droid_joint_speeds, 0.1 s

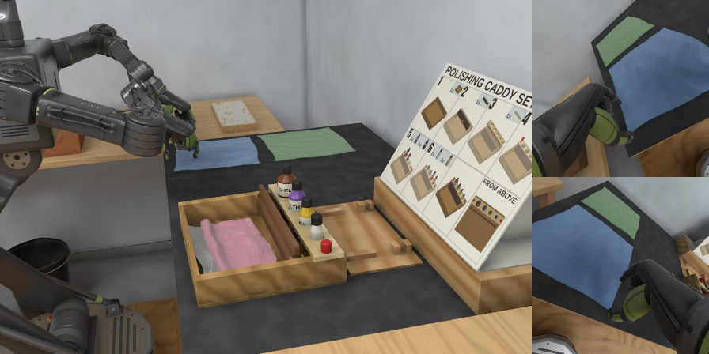R joints 72 24 -86 122 38 -98 97, 417 -19 47, 0 5 -100, 100 -7 -1, 40, tips 15 9 125, 15 85 125, 6 43 74, -10 40 66, -21 39 59. L joints 97 61 -113 130 -135 61 -99, 431 201 49, -1 -6 -100, -100 6 1, 40, tips 15 -9 124, 15 -84 125, 6 -43 74, -10 -40 66, -21 -39 59. Torso joints 371. Base. Camera 356 -1533 591, 18 90 -39, 98 -22 -5

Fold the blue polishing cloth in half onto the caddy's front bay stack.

[-0.10, -0.02, -0.08, -0.06, -0.14, 0.07, 0.02, 0.58, 0.000, 0.000, 0.000, 0.000, 0.000, 0.000, 0.000, 0.000, 0.000, 0.000, 0.000, 0.000, 0.000, 0.000, 0.000, -0.15, -0.01, -0.04, -0.06, -0.18, -0.08, 0.05, 0.59, 0.000, 0.000, 0.000, 0.000, 0.000, 0.000, 0.000, 0.000, 0.000, 0.000, 0.000, 0.000, 0.000, 0.000, 0.000, 0.000, 0.000, 0.000, 0.00]
